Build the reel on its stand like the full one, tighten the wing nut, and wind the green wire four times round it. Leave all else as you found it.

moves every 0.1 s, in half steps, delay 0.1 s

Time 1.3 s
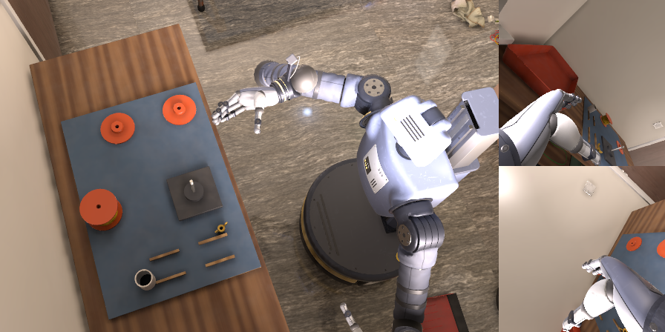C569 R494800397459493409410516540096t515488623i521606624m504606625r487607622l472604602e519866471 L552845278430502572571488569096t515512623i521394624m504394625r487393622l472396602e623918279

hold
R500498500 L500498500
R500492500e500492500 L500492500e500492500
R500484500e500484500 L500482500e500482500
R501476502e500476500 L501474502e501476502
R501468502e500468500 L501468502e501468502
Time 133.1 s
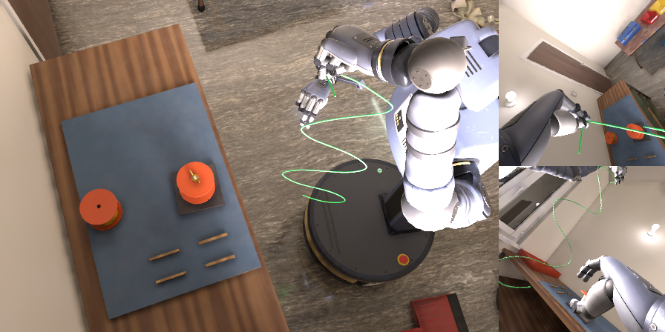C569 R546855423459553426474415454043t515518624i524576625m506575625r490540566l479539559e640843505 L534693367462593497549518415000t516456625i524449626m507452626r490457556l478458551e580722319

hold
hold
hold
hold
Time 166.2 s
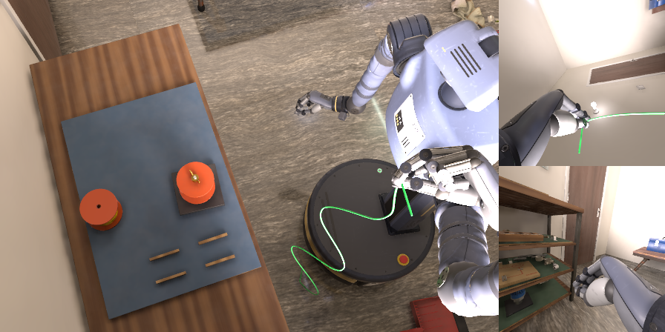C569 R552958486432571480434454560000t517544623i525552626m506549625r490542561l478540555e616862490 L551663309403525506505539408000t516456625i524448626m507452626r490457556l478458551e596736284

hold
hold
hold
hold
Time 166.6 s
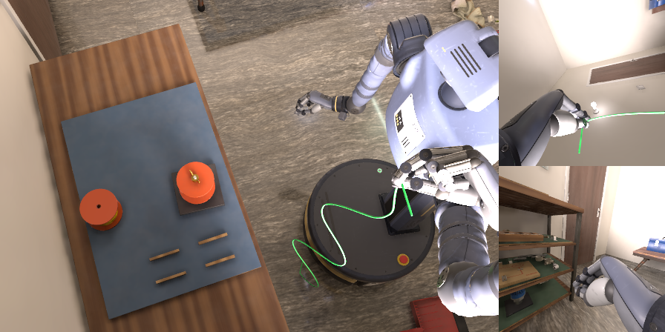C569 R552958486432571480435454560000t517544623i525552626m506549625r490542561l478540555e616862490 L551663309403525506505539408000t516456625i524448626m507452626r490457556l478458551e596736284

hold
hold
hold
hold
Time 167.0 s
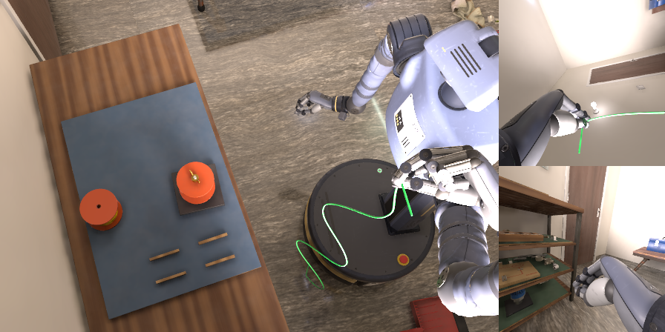C569 R552958486432571480435454560000t517544623i525552626m506549625r490542561l478540555e616862490 L551663309403525506505539408000t516456625i524448626m507452626r490457556l478458551e596736284

hold
hold
hold
hold
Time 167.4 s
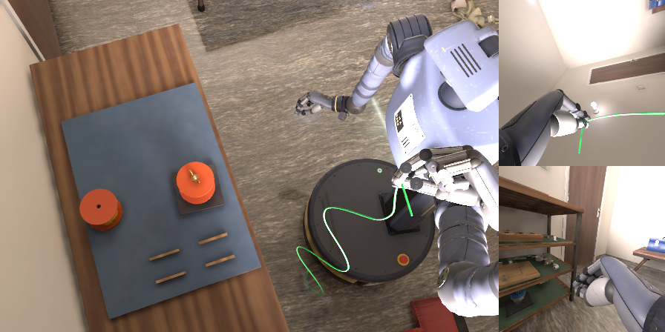C569 R552958486432571480435454560000t517544623i525552626m506549625r490542561l478540555e616862490 L551663309403525506505539408000t516456625i524448626m507452626r490457556l478458551e596736284

hold
hold
hold
hold
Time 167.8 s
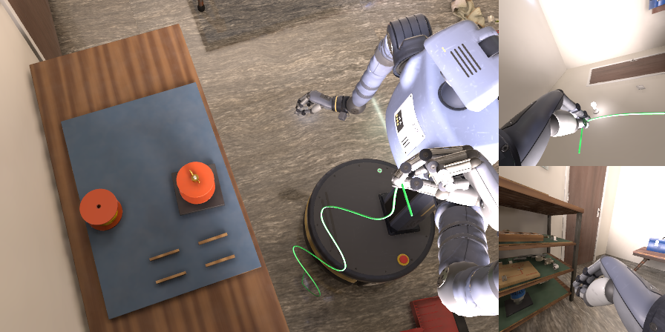C569 R552958486432571480435454560000t517544623i525552626m506549625r490542561l478540555e616862490 L551663309403525506505539408000t516456625i524448626m507452626r490457556l478458551e596736284

hold
hold
hold
hold
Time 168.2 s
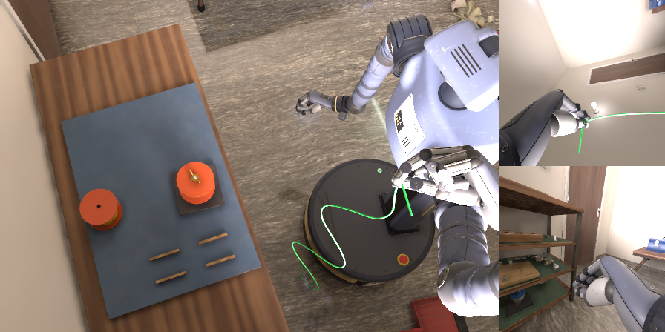C569 R552958486432571480434454560000t517544623i525552626m506549625r490542561l478540555e616862490 L551663309403525506505539408000t516456625i524448626m507452626r490457556l478458551e596736284

hold
hold
hold
hold
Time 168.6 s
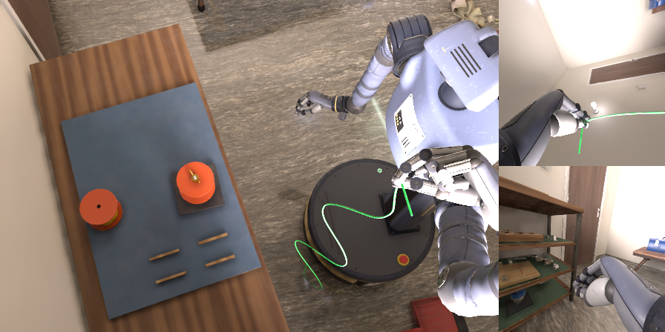C569 R552958486432571480434454560000t517544623i525552626m506549625r490542561l478540555e616862490 L551663309403525506505539408000t516456625i524448626m507452626r490457556l478458551e596736284

hold
Rm500500499
hold
hold
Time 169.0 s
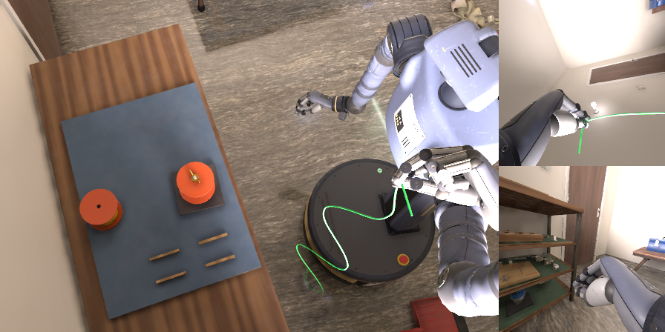C569 R552958486432571480435454560000t517544623i525552626m506549624r490542561l478540555e616862490 L551663309403525506505539408000t516456625i524448626m507452626r490457556l478458551e596736284

Rm500500501
hold
hold
hold
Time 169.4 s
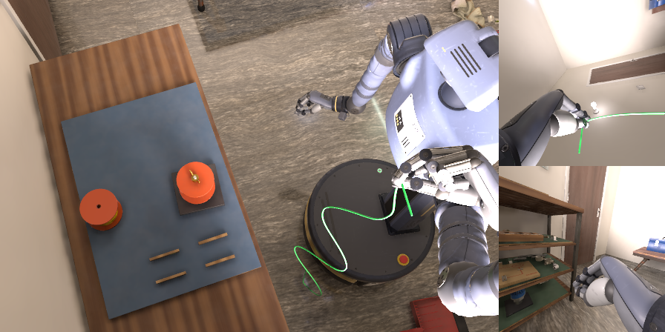C569 R552958486432571480435454560000t517543623i525552626m506548625r490542561l478540555e616862490 L551663309403525506505539408000t516456625i524448626m507452626r490457556l478458551e596736284

hold
hold
hold
hold
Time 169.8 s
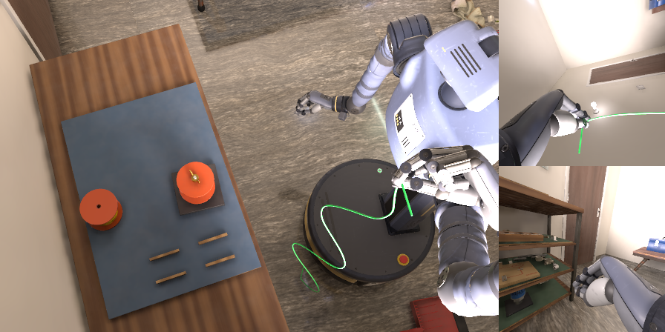C569 R552958486432571480435454560000t517543623i525552626m506548625r490542561l478540555e616862490 L551663309403525506505539408000t516456625i524448626m507452626r490457556l478458551e596736284

hold
hold
hold
hold
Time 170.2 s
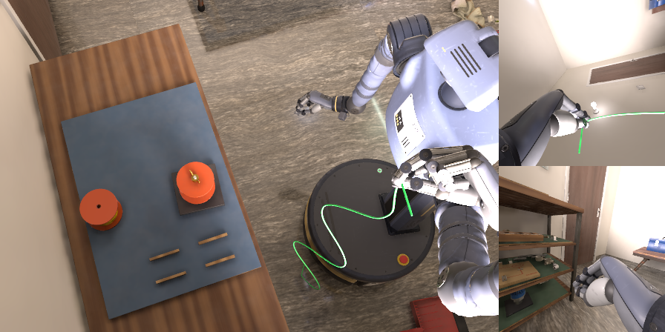C569 R552958486432571480434454560000t517543623i525552626m506548625r490542561l478540555e616862490 L551663309403525506505539408000t516456625i524448626m507452626r490457556l478458551e596736284

hold
hold
hold
hold
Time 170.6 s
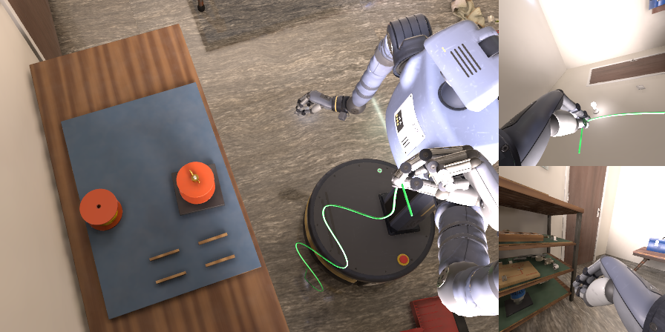C569 R552958486432571480435454560000t517543623i525552626m506548625r490542561l478540555e616862490 L551663309403525506505539408000t516456625i524448626m507452626r490457556l478458551e596736284

hold
hold
hold
hold
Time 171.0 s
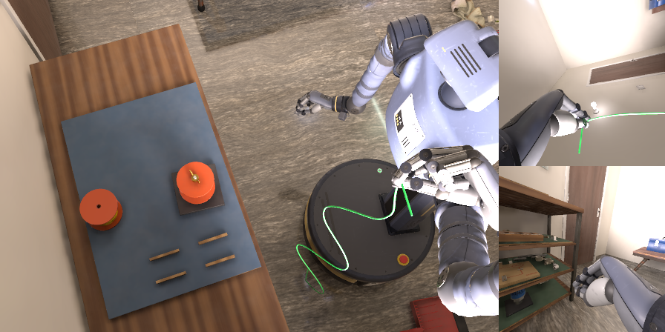C569 R552958486432571480435454560000t517543623i525552626m506548625r490542561l478540555e616862490 L551663309403525506505539408000t516456625i524448626m507452626r490457556l478458551e596736284

hold
hold
Rm500501500
hold
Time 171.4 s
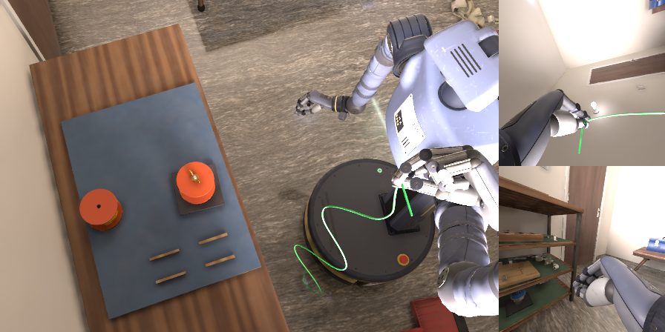C569 R552958486432571480435454560000t517543623i525552626m506548625r490542561l478540555e616862490 L551663309403525506505539408000t516456625i524448626m507452626r490457556l478458551e596736284

hold
hold
hold
hold
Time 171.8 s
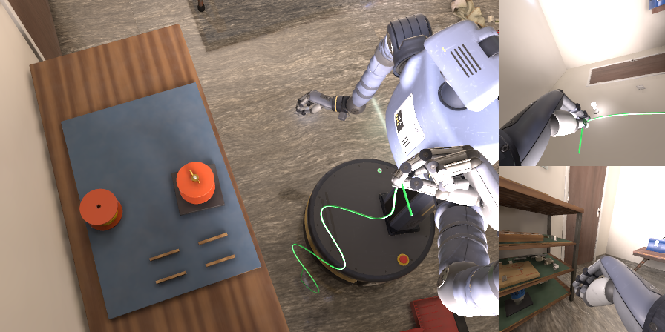C569 R552958486432571480435454560000t517543623i525552626m506549624r490542561l478540555e616862490 L551663309403525506505539408000t516456625i524448626m507452626r490457556l478458551e596736284

hold
hold
hold
hold
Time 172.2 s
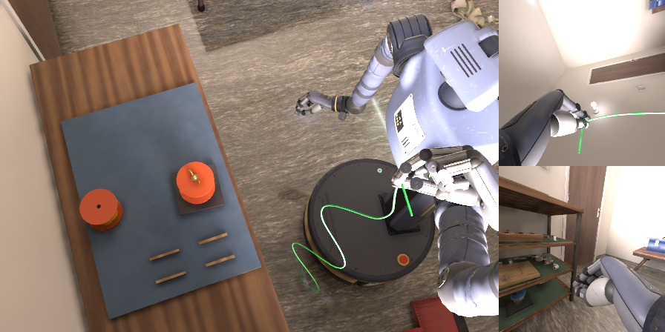C569 R552958486432571480434454560000t517543623i525552626m506549624r490542561l478540555e616862490 L551663309403525506505539408000t516456625i524448626m507452626r490457556l478458551e596736284

hold
hold
hold
hold
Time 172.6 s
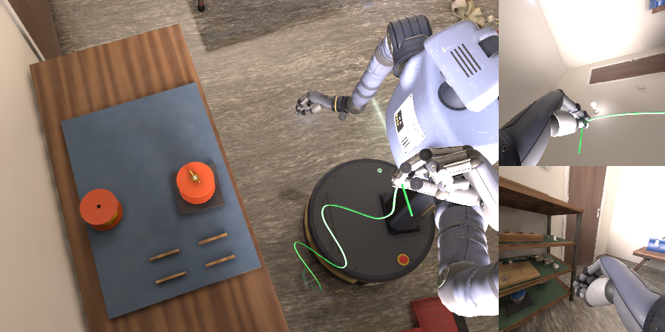C569 R552958486432571480434454560000t517543623i525552626m506549624r490542561l478540555e616862490 L551663309403525506505539408000t516456625i524448626m507452626r490457556l478458551e596736284

hold
hold
hold
hold
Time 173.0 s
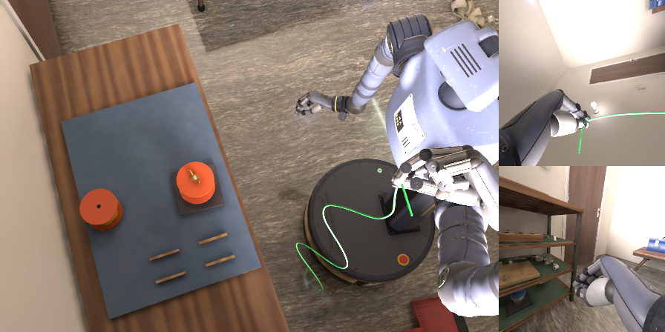C569 R552958486432571480435454560000t517543623i525552626m506549624r490542561l478540555e616862490 L551663309403525506505539408000t516456625i524448626m507452626r490457556l478458551e596736284

hold
hold
hold
hold
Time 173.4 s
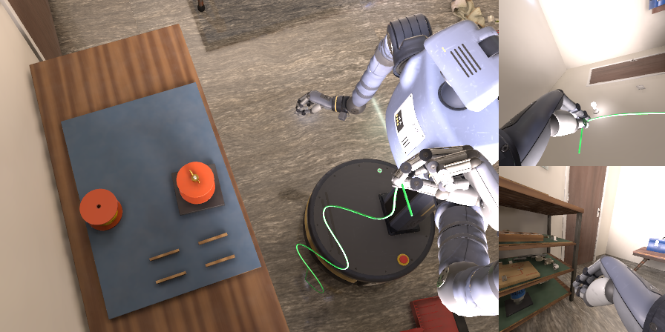C569 R552958486432571480435454560000t517543623i525552626m506549624r490542561l478540555e616862490 L551663309403525506505539408000t516456625i524448626m507452626r490457556l478458551e596736284

Rt499500499i499500500m500500499
Rt499489502i501513503m499494493
Rt499470504i500532504m499489476r500499501l501500501
Rt498458503i495544500m500492460r500499503l501500502
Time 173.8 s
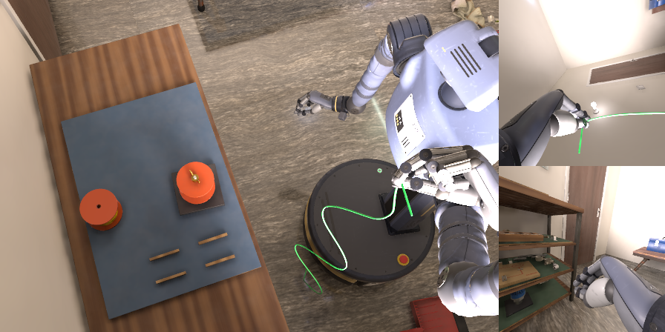C569 R552958486432571480435454560006t516533625i526565629m505542615r490541561l478540555e616862490 L551663309403525506505539408000t516456625i524448626m507452626r490457556l478458551e596736284

Rt500456498i492539496m501500462r500498504l501499503
Rt500469495i494523495
Ri494512496r500500502l500500502
Rm500502496r500500502
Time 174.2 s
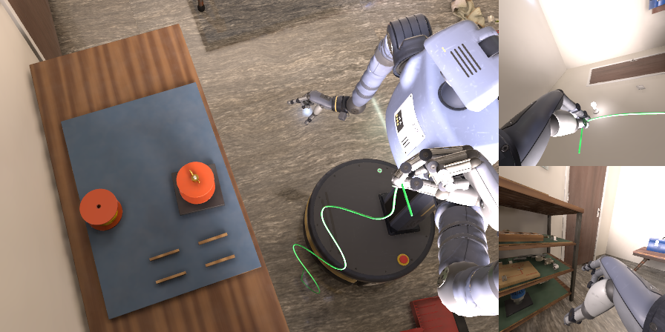C569 R552958486432571480435454560067t515490623i518601625m506542578r490540565l479539558e616862490 L551663309403525506505539408000t516456625i524448626m507452626r490457556l478458551e596736284

Rm500502497l500500501
Rt500499500r500500501l500500501
hold
Rt500501501
R502492499501498502500t500514502i500493502
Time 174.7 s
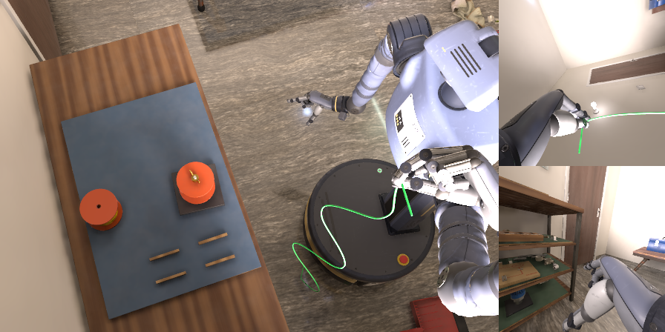C569 R552958486432571480435454560073t515487623i515605624m506544575r490540566l479539560e616862490 L551663309403525506505539408000t516456625i524448626m507452626r490457556l478458551e596736284

R501478497504492503500t500517500i500488501
R500458496510484506500t500513501i500488501
R499438494513476509500t500507500i500491499 L501500502
R501428493517472512500i500497500e502452566
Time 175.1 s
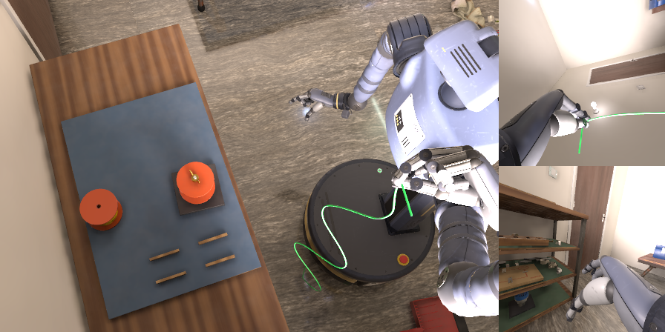C569 R552950485432569477430448549050t515503626i515591625m506544575r490540566l479539560e619856499 L551663309403524506505539408000t516456625i524448626m507452626r490457556l478458551e596736284

R500424491517470512500i500498498 L499502503
R500424491515470513500t500499497i500499498 L498504505499500498500
R499424489515470513500 L500504504
R499426489516470514500t499501499 L502504508499502498500
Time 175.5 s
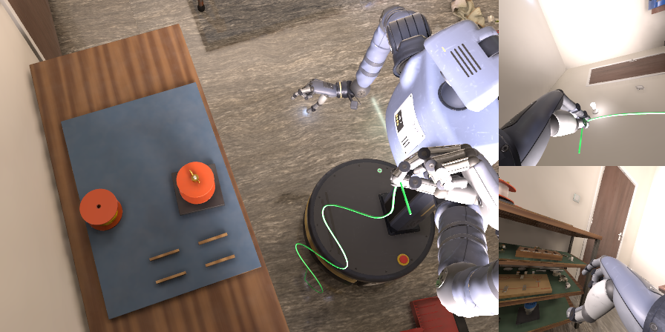C569 R552933482432567470427437525048t515504624i515589623m506544575r490540566l479539560e618844513 L550664310403525505505539408000t516456625i524448626m507452626r490457556l478458551e596736284

R500428491516470514500t497501499 L501506511500502496500
R497430490516472514500 L499508512499502494500
R496432488516472514500 L497510513497502495500
R495434489514472515500 L498512514497502495500
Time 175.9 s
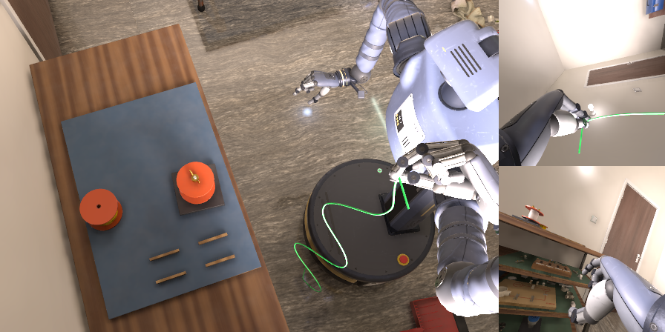C569 R552917480432564464431427500047t512505623i515589623m506544575r490540566l479539560e614832523 L550666313404529507505538407000t516456625i524448626m507452626r490457556l478458551e595736284

R495438489514472515500t501500500 L500512518498502492500e502500499
R492442488515472517500 L499514521498502492500e502500499
R491444487515472517500 L500516522498502492500
R491448487513474518500t501499500 L497518526497504490500
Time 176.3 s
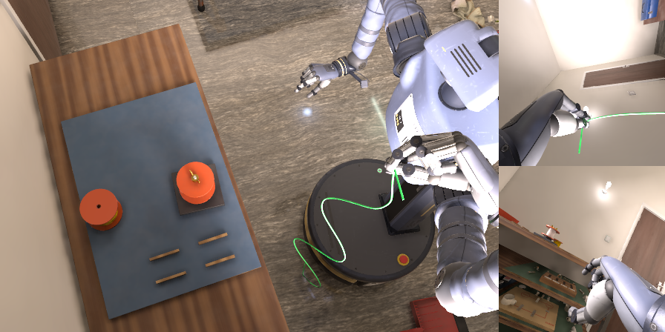C569 R551903477433561457443421478047t513505623i515589623m506544575r490540566l479539560e608821529 L550669317406534507506536407000t516456625i524448626m507452626r490457556l478458551e595736284

R489452487512474521500 L496518529496504488500
R487454487512474521500 L496520529496504488500
R488454486514474520500t501500500 L497522530496504488500
R488454484514474520500 L498522532496504488500
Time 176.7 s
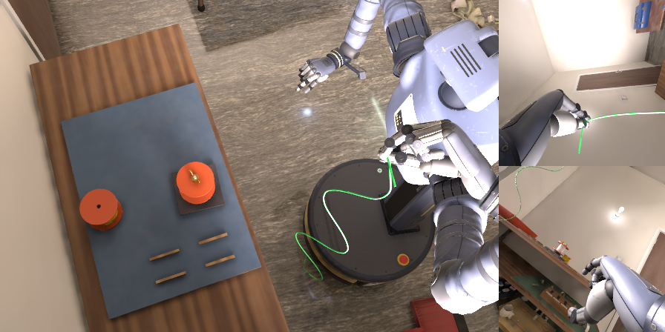C569 R548893474433556450461417459047t514504623i515589623m506544575r490540566l479539560e603813532 L550674324410542509506533406000t516456625i524448626m507452626r490457556l478458551e593736286

R488454484512474521500 L499524534496504487500
R488454486512474521500 L498526537495506485500
R487454487514474520500 L498526537496506487500
R490464489512478516500 L496520529496504488500
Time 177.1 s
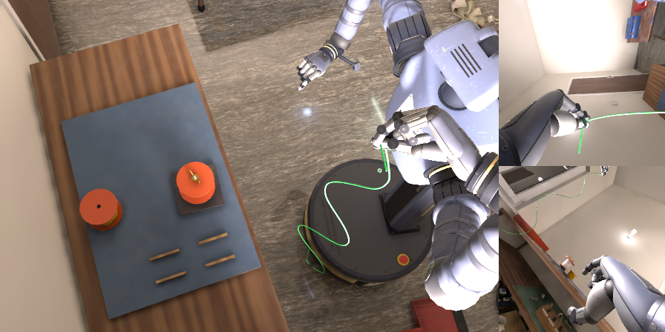C569 R546882470436551443484418444047t515505623i515589623m506544575r490540566l479539560e598805533 L550680332415552511505529404000t516456625i524448626m507452626r490457556l478458551e590736287

R495482494504488509500 L500510513
L501502502
hold
L502498499
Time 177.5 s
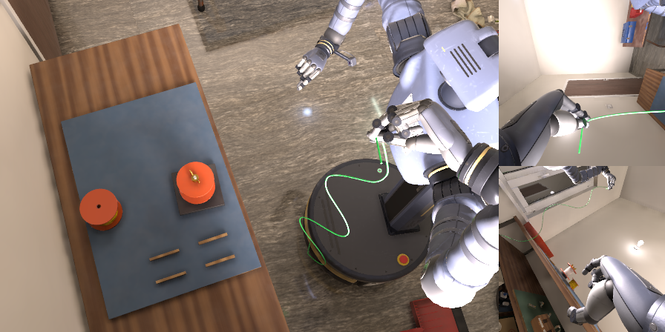C569 R545880469437550441490419442047t515505623i515589623m506544575r490540566l479539560e596803533 L549682333417554511506528404000t516456625i524448626m507452626r490457556l478458551e589736288

hold
hold
hold
hold
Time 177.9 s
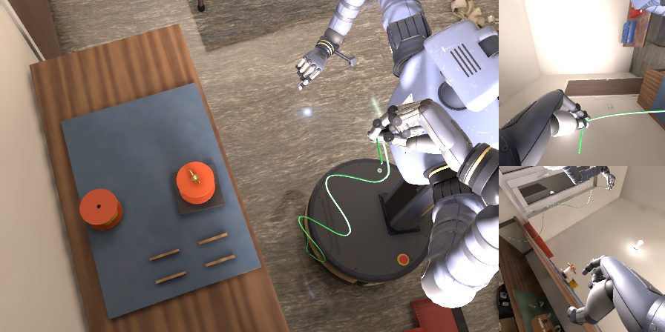C569 R545880469437550441490419442047t515505623i515589623m506544575r490540566l479539560e596803533 L549681333417554511505528404000t516456625i524448626m507452626r490457556l478458551e589736288

R496480493506490508500 L499512516497502495500
R489460487512478516500 L498522532496504488500
R487452487514474520500 L494526538496504487500e492498506
R486454485514474520500 L494528538495504485500
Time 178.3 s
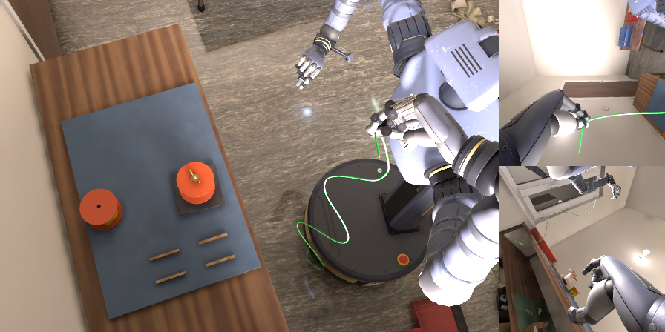C569 R543873467440549437506423436047t515505623i515589623m506544575r490540566l479539560e593796534 L549686339421560511505525403000t516456625i524448626m507452626r490457556l478458551e588736289

R488456481513474522500 L497526535496504484500
R494458474512474523500 L499524534497504486500
R497464468509476522500 L496524533496504487500
R497468462507476523500 L496524533496506487500
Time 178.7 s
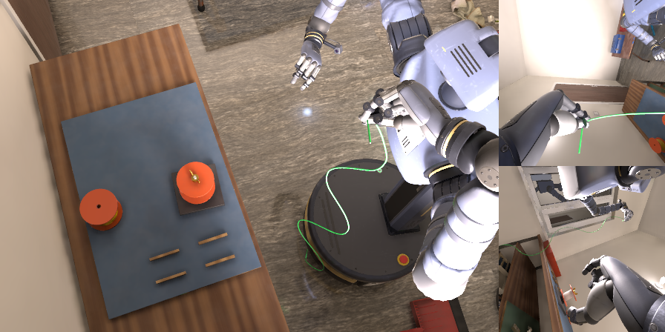C569 R542864461444545430531433433047t515505623i515589623m506544575r490540566l479539560e590790534 L549692347428569511505521402000t516456625i524448626m507452626r490457556l478458551e585735292

R500472455505476524500 L498522532496504488500
R504476449503478525500 L497520530497504490500
R508480440502478526500 L498520528497504490500
R512484434500478527500 L498518523497504490500
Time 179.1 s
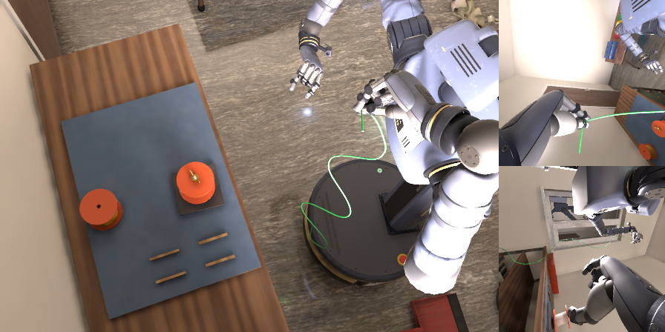C569 R542858449450537422554443438047t515505623i515589623m506544575r490540566l479539560e591793534 L548697354435575512503518402000t516456625i524448626m507452626r490457556l478458551e582735294

R514486429498478528500 L497516521497502490500
R515488426499480530500 L499514521498502492500
R515490426498480528500 L500512518497502495500
R514490424496478529500 L499512516497502495500
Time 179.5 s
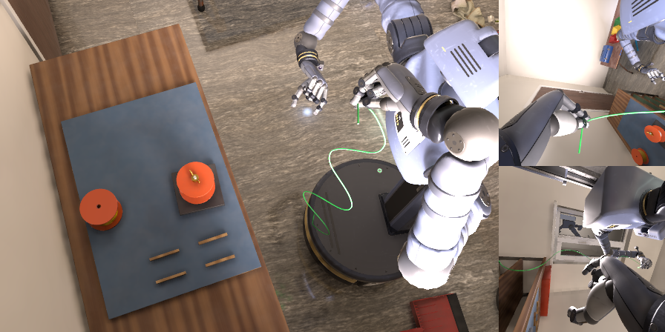C569 R546855433456526414574457449047t515505623i515589623m506544575r490540566l479539560e592806532 L548700358439579511503516401000t516456625i524448626m507452626r490457556l478458551e579735296

R516490423496478529500 L497510513499502494500
R516490423498478528500 L498508510500502496500
R514490424498478528500e469560469 L500506509498502496500
R514490424498480528500 L501504506
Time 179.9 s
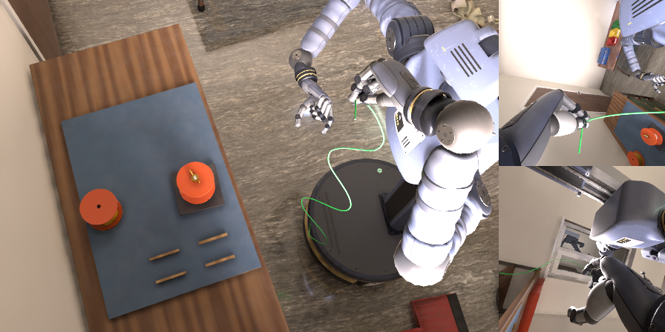C569 R549852415466515407590474463047t515505623i515589623m506544575r490540566l479539560e588822526 L548702361443581511502515401000t516456625i524448626m507452626r490457556l478458551e578735298

R516490423498480528500 L500504504499500498500
R515490426498480528500 L500504504
R510492439498482523500
R506494459499488516500
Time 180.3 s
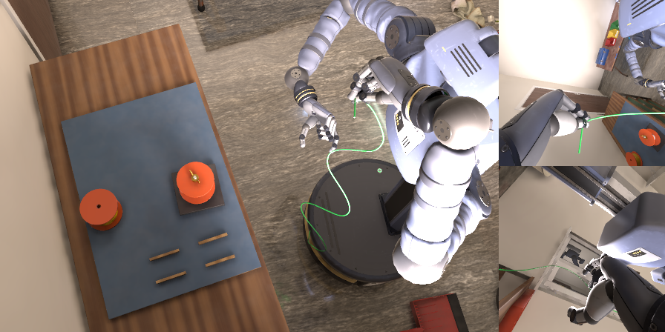C569 R552850399478508403597493478047t515505623i515589623m506544575r490540566l479539560e579833517 L548703362443582511502515401000t516456625i524448626m507452626r490457556l478458551e578735298

R504496480499494507500
R502498495
hold
hold
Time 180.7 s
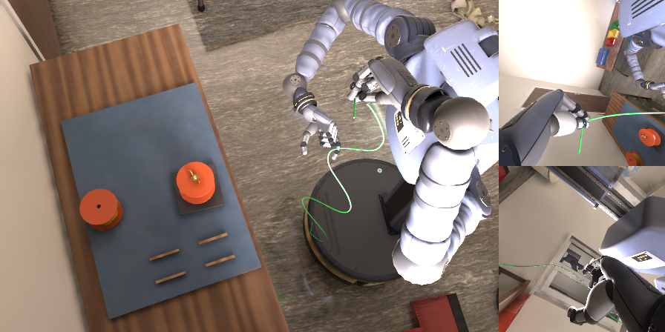C569 R553850396481507402598496480047t515505623i515589623m506544575r490540566l479539560e577835515 L548703362443582511502515401000t516456625i524448626m507452626r490457556l478458551e578735298

R500500500 L500500500
hold
hold
hold
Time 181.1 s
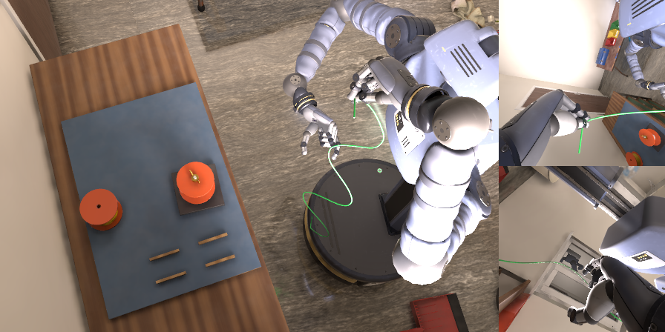C569 R553850396480507402598496480047t515505623i515589623m506544575r490540566l479539560e577835515 L548703362443582511502515401000t516456625i524448626m507452626r490457556l478458551e578735298

hold
hold
hold
hold
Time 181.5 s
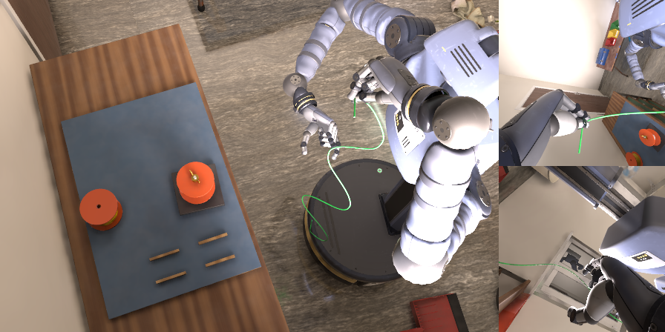C569 R553850396480507402598496480047t515505623i515589623m506544575r490540566l479539560e577835515 L548703362443582511502515401000t516456625i524448626m507452626r490457556l478458551e578735298

hold
hold
hold
hold
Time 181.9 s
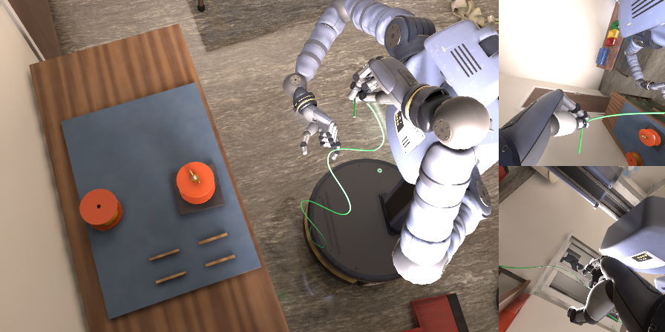C569 R553850396480507402598496480047t515505623i515589623m506544575r490540566l479539560e577835515 L548703362443582511502515401000t516456625i524448626m507452626r490457556l478458551e578735298

hold
hold
hold
hold
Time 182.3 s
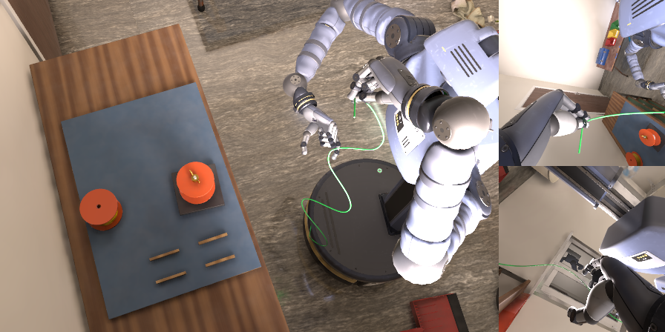C569 R553850396480507402598496480047t515505623i515589623m506544575r490540566l479539560e577835515 L548703362443582511502515401000t516456625i524448626m507452626r490457556l478458551e578735298

hold
hold
hold
hold
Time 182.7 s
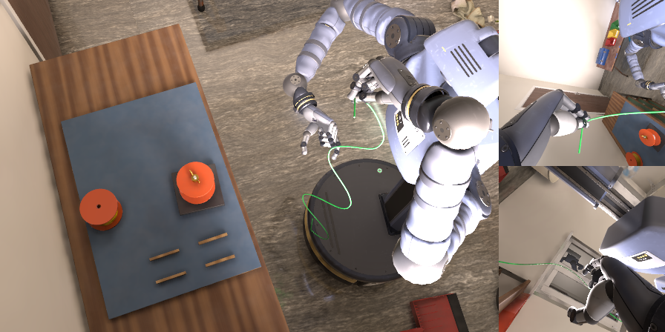C569 R553850396480507402598496480047t515505623i515589623m506544575r490540566l479539560e577835515 L548703362443582511502515401000t516456625i524448626m507452626r490457556l478458551e578735298

hold
hold
hold
hold
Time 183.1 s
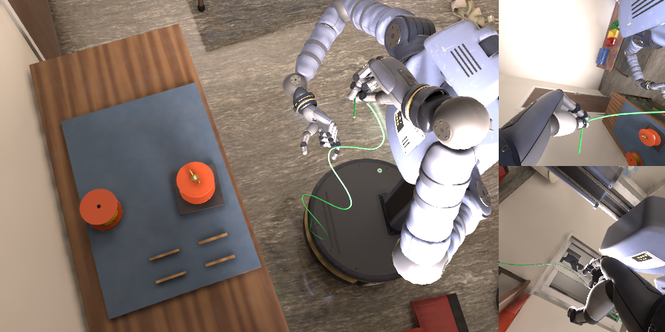C569 R553850396480507402598496480047t515505623i515589623m506544575r490540566l479539560e577835515 L548703362443582511502515401000t516456625i524448626m507452626r490457556l478458551e578735298

hold
hold
hold
hold
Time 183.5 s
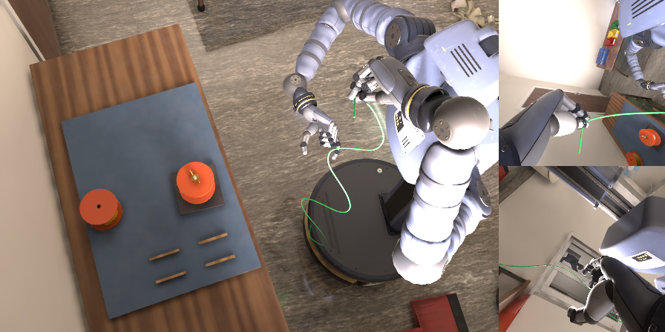C569 R553850396480507402598496480047t515505623i515589623m506544575r490540566l479539560e577835515 L548703362443582511502515401000t516456625i524448626m507452626r490457556l478458551e578735298

hold
hold
B504500500
B515500500
